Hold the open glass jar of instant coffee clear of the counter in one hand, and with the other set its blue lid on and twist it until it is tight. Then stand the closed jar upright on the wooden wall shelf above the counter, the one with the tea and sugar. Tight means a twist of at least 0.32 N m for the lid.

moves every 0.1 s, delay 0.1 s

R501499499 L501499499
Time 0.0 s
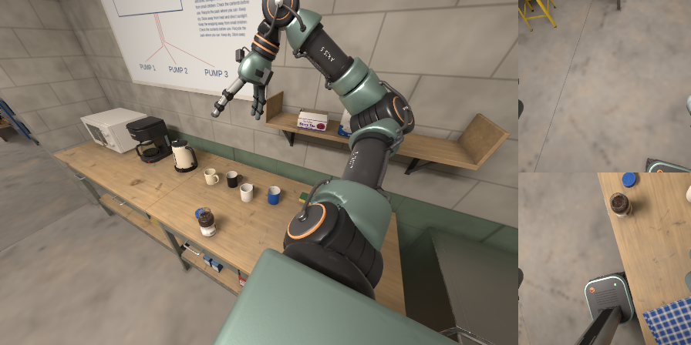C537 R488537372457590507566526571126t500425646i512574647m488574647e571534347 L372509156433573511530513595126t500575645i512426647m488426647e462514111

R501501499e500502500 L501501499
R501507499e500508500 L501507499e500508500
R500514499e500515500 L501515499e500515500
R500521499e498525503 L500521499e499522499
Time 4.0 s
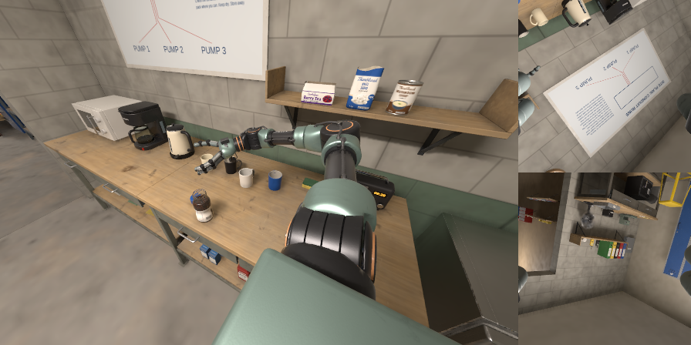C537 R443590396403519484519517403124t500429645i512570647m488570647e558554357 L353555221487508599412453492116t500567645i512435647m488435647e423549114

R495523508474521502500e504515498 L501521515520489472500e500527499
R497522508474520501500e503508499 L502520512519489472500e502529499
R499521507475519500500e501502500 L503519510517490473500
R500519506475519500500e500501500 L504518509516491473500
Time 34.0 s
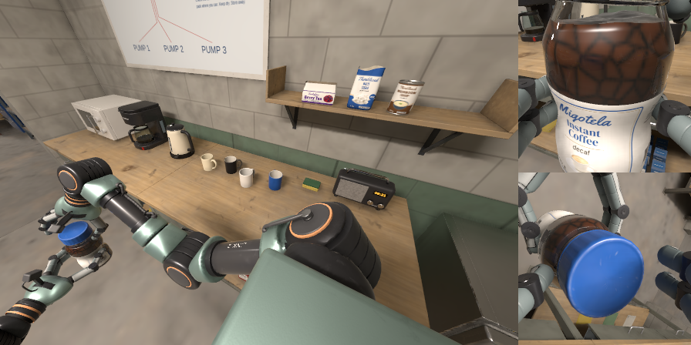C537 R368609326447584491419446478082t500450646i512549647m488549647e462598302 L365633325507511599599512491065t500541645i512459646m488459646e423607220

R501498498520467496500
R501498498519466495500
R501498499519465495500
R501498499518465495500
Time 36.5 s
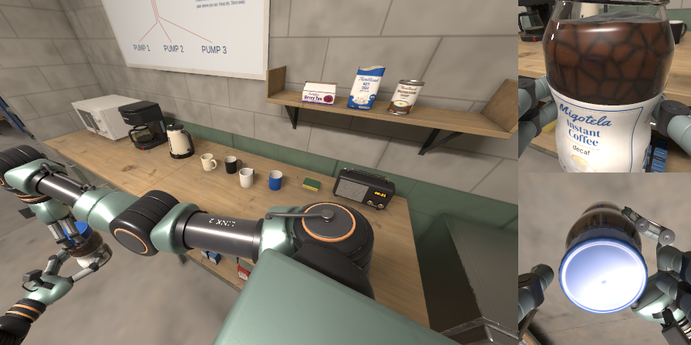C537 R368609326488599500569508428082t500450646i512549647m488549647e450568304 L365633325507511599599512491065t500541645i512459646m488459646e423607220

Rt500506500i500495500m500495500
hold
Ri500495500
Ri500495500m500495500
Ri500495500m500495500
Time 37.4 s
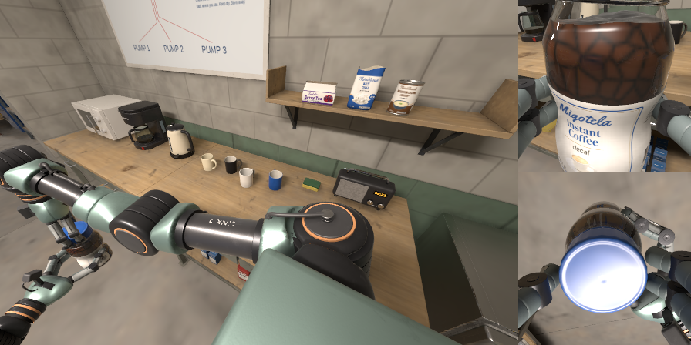C537 R368609326488599500569508428063t500459646i512539647m488539647e450568304 L365633325507511599599512491065t500541645i512459646m488459646e423607220

Rt500499500i500499500m500495500
R503500499t500499500m500495500
R503501499t500509499i500494499m500495499
Rt500524495i500484497m500486497
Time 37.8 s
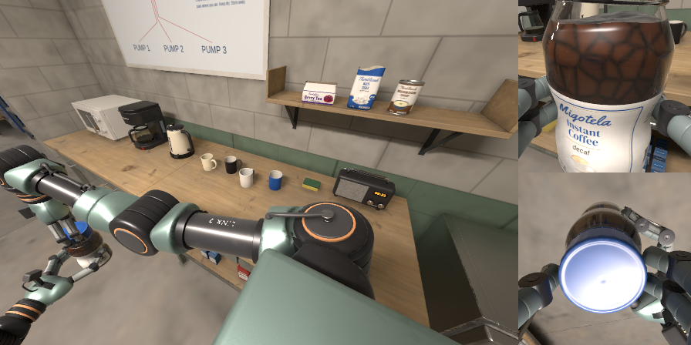C537 R368609326488599500569508428061t500458646i512537647m488535647e450568304 L365633325507511599599512491065t500541645i512459646m488459646e423607220

R503501499t500535490i500475494m500477494
Rt500535489i500473493m500474493
Rt500535489i500471493m500473493
R503501499
hold
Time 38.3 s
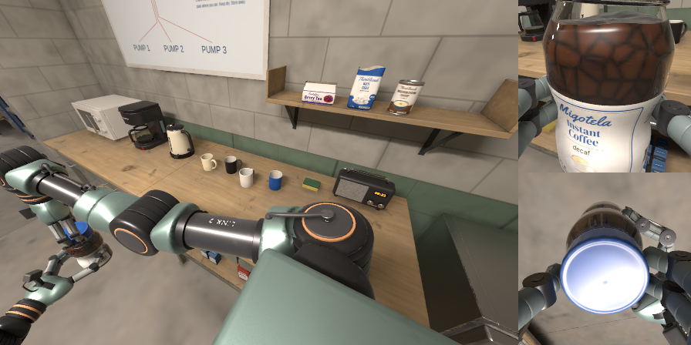C537 R368609326488599500569508428056t500462645i512536646m488535646e450568304 L365633325507511599599512491065t500541645i512459646m488459646e423607220

hold
R504500498
R504500498500502500500
R503500498498512500500
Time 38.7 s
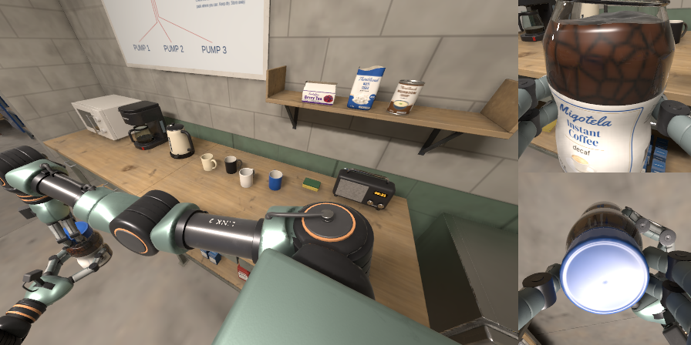C537 R368609326488599500568508427056t500462645i512536646m488535646e450568304 L365633325507511599599513491065t500541645i512459646m488459646e423607220

R503501499497524500500
R503501499496533500500
R504501498495538500500
R504500498495541500500
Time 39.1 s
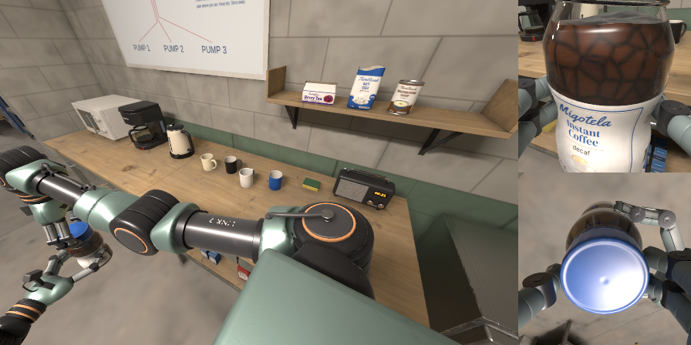C537 R368609326488599499532503405056t500462645i512536646m488535646e451568304 L365633325508511599599512491065t500541645i512459646m488459646e423607220

R504501498495541500500
R503501498495541500500
R503501498495541499500
R503501498495542499500
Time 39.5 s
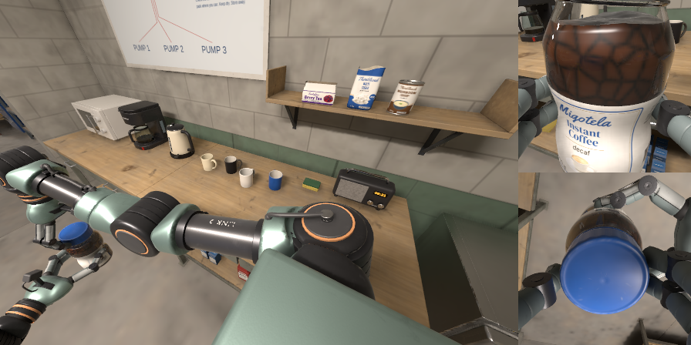C537 R368609326487599500482498402056t500462645i512536646m488535646e451569304 L365633325508511599599513491065t500541645i512459646m488459646e423607220

R504500498495542500500
R504501498495540500500
R504501498494540500500
R503500498494542500500
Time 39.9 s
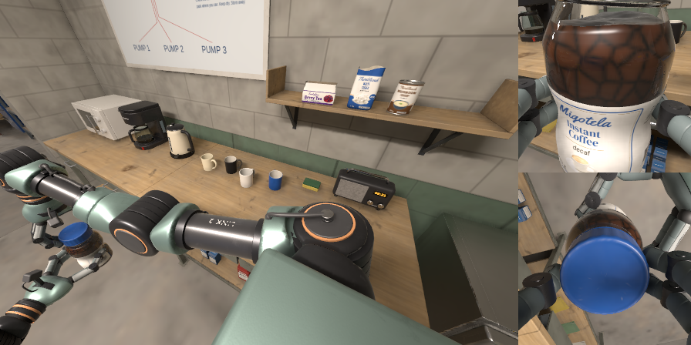C537 R368609326488599500426491434056t500462645i512536646m488535646e450568304 L365633325508511599599513491065t500541645i512459646m488459646e423607220

R503500498495541500500
R503500498495540500500
R504501498495541500500
R504501498495541500500
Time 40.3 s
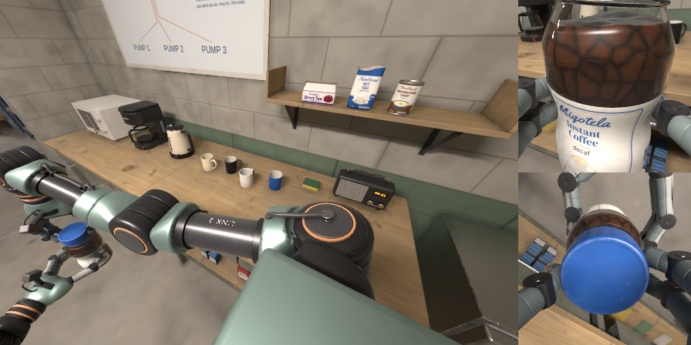C537 R368609326488599500402488486056t500462645i512536646m488535646e450568304 L365633325508511599599512491065t500541645i512459646m488459646e423607220

R503500498495541500500
R503500498495541500500
R503500498495542500500
R503500498495541500500
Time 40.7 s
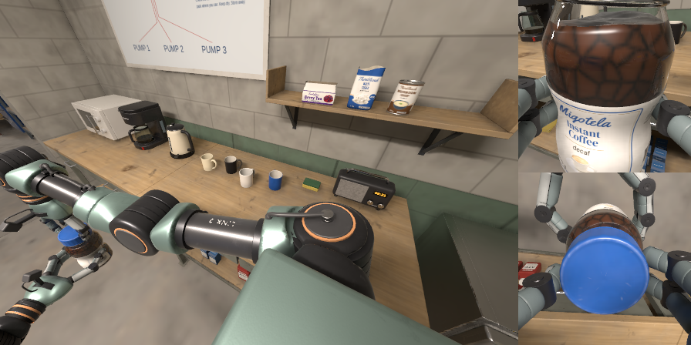C537 R368610326488599500410489543056t500462645i512536646m488535646e450568304 L365633325508511599599512491065t500541645i512459646m488459646e423607220

R503500498495541500500
R503499498494541500500
R504499498494541500500
R503500498495541500500
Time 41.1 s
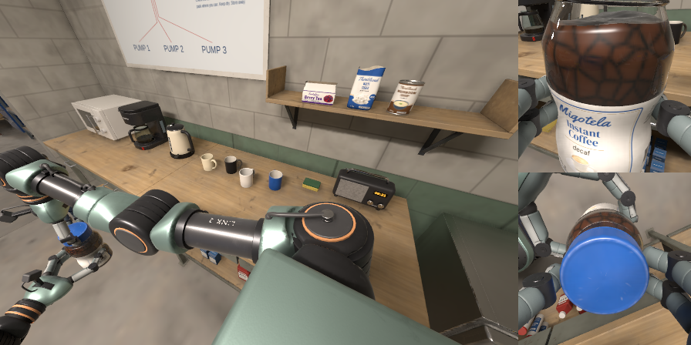C537 R368609327488599500443494582056t500462645i512536646m488535646e450568304 L365633325508511599599512491065t500541645i512459646m488459646e423607220

R503500498495540500500
R503499498495540500500
R503499498495539500500
R503499498496535500500
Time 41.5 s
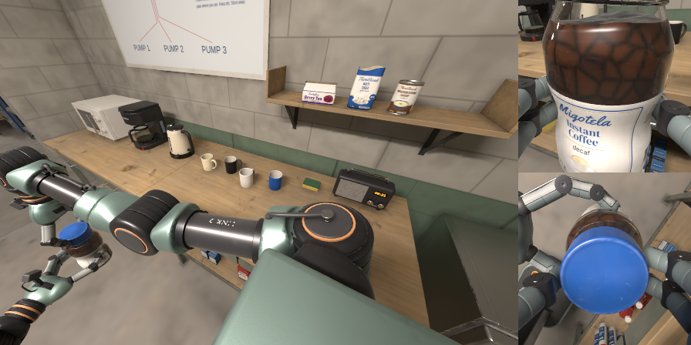C537 R368610326488599500504501600056t500462645i512536646m488535646e450568304 L365633325508511599599512491065t500541645i512459646m488459646e423607220

R503499498496528501500
R503499498497522501500
R503499498497519500500
R503500498497518500500
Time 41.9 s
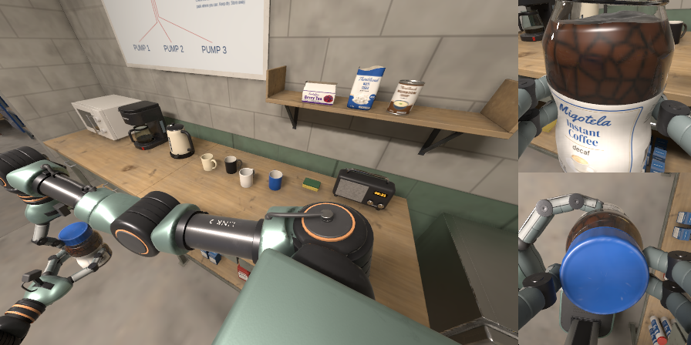C537 R368610326488599500538505592056t500462645i512536646m488535646e450568304 L365633325508511599599512491065t500541645i512459646m488459646e423607220

R503500498498518500500
R503499498498518500500
R503499498497518501500
R503499499497518501500
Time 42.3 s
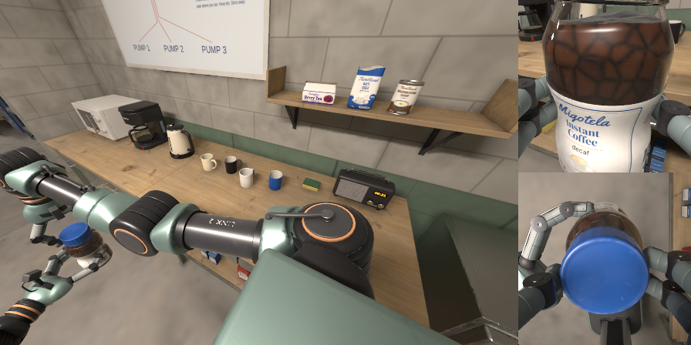C537 R368610326489599500558507581056t500462645i512536646m488535646e450568304 L365633325508511599599512490065t500541645i512459646m488459646e423606220

R503499499498514500500
R502499499499510500500
R503499499500499500500 L502498498500500500500
hold
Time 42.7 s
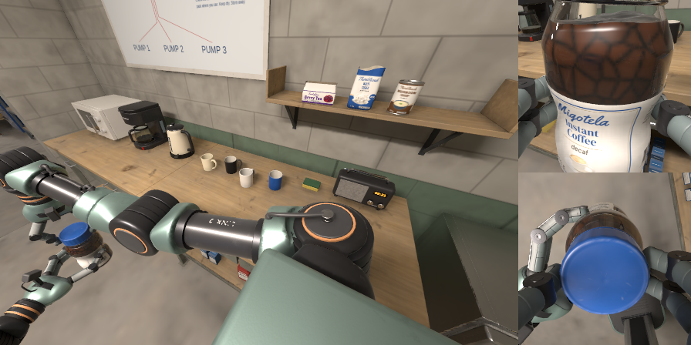C537 R368610326489599500570508571056t500462645i512536646m488535646e450568304 L365633325509511599599512490065t500540645i512458647m488459646e422606220

hold
hold
R504498499500500501500
Rt500527493i500478495m500479495
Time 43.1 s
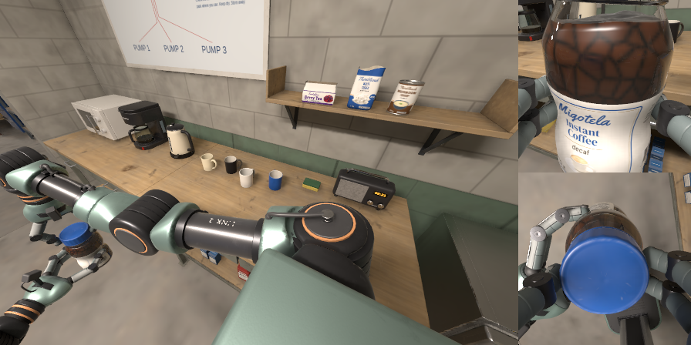C537 R368610326489599500567508574056t500462645i512536646m488535646e450568304 L365633325509511599599512490065t500540645i512459646m488459646e422606220

Rt500509499i500492499m500493499
Rt500499500i500501500m500501500
Rt500498500i500502500m500502500
Rt500497500i500503500m500503500
Rt500497500i500504500m500504500
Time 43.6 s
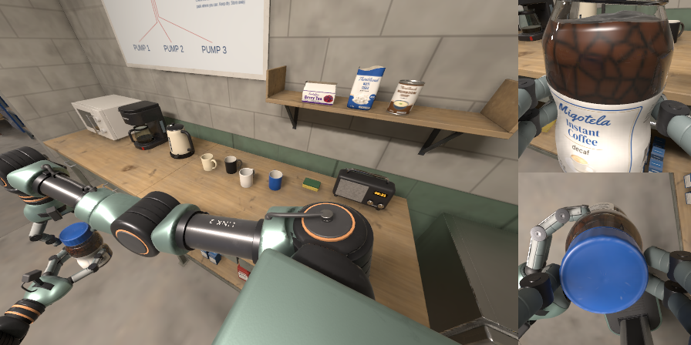C537 R368610326488599500567508574063t500459645i512539647m488538647e451569304 L365633325509511599599512490065t500540645i512459646m488459646e422606220

Rt500488500i500511500m500513500
Rt500482500i500519500m500520500
Rt500475500i500524500m500524500
Rt500483500i500519500m500519500
hold
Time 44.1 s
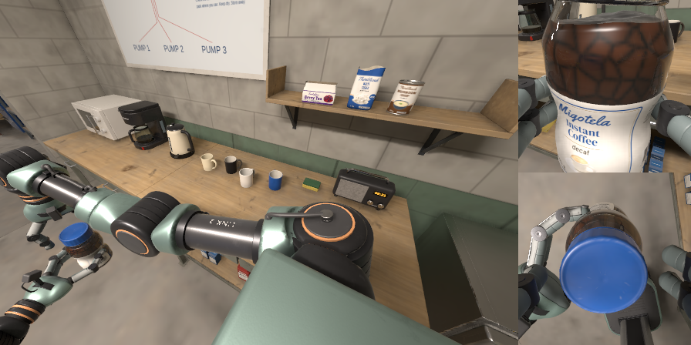C537 R368610326488599500567508574106t500437646i512560647m488560647e451569304 L365633325509511599599512490065t500540645i512459646m488459646e422606220

hold
hold
hold
hold
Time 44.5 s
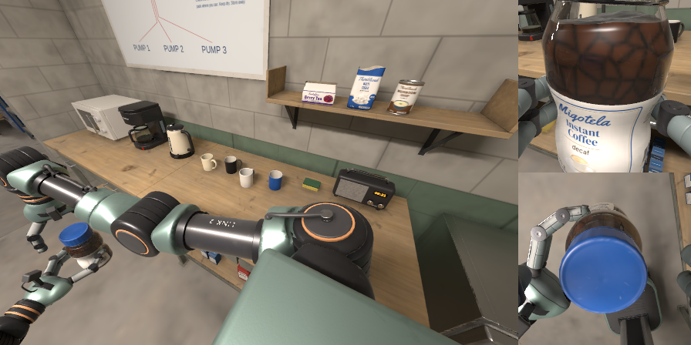C537 R368610326488599500567508574118t500432646i512567647m488567647e451569304 L365633325509511599599512490065t500540645i512459646m488459646e422606220

hold
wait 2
R503497498500499500500
R503490499499493502500
R503485500498486504500
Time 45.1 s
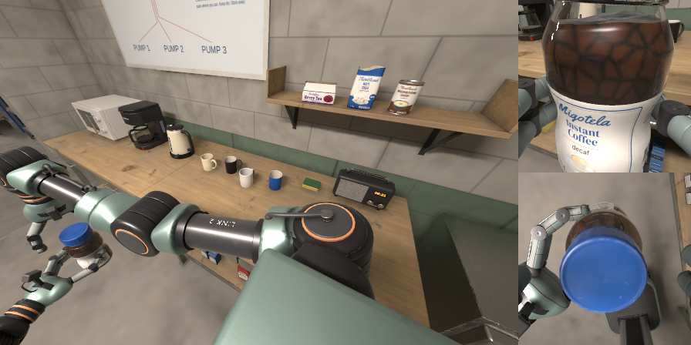C537 R368608326487599499564509576118t500432646i512567647m488567647e451569304 L365633325509511599599512490065t500540645i512459646m488459646e422606220

R504496501496478507500
R505511500494472509500
R504516500494469512500
R502511501495470515500
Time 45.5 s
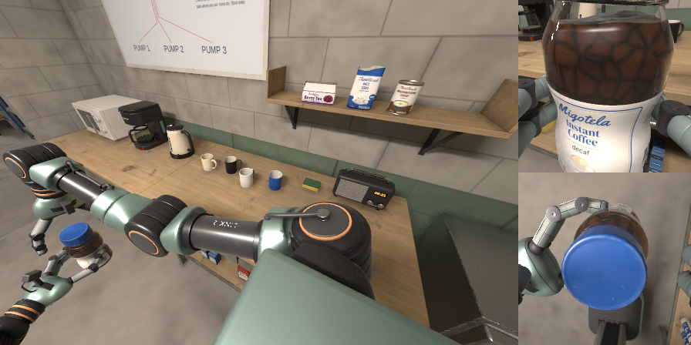C537 R369610326478596485531521593118t500432646i512567647m488567647e454577308 L365633325509511599599512490065t500540645i512459646m488459646e422606220

R505510500497471516500
R510513501498472516500
R518523504496476515500
R524532508493482512500
